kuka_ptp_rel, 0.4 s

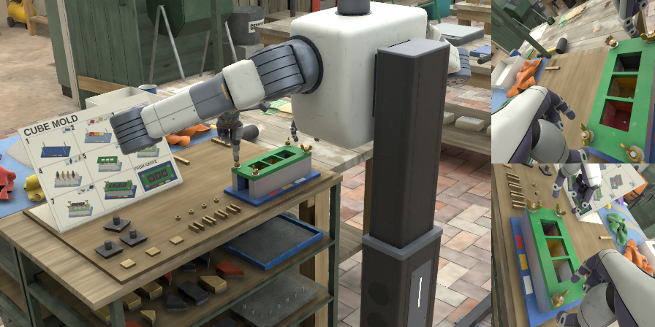R joints 7 64 -32 134 51 -55 6, 376 -196 145, 0 0 -100, 68 73 0, 30, tips 15 16 124, 15 77 125, 7 44 74, -10 41 66, -21 39 59. L joints 61 38 -88 119 37 -60 46, 445 22 145, 0 0 -100, -73 68 0, 30, tips 15 -16 124, 15 -77 125, 6 -44 75, -10 -40 66, -21 -39 60. Torso joints 817. Base. Camera -837 1092 861, 69 -59 -41, -67 -75 -4

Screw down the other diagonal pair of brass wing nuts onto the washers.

R: PTP_REL {A1 8.22, A2 1.03, A3 -5.06, A4 -6.88, A5 22.19, A6 0.12, A7 -30.53}
R: GRIP(12.7)
R: SET_thumb({thumb_x 0.7, thumb_y 9.4, thumb_z -0.9})
R: SET_index({index_x 1.3, index_y -12.0, index_z -0.9})
L: PTP_REL {A1 -5.26, A2 -5.94, A3 2.78, A4 1.71, A5 -13.04, A6 -19.95, A7 24.05}
L: GRIP(8.8)
L: SET_thumb({thumb_x 1.0, thumb_y -14.2, thumb_z -1.9})
L: SET_index({index_x 0.9, index_y 16.1, index_z -1.8})
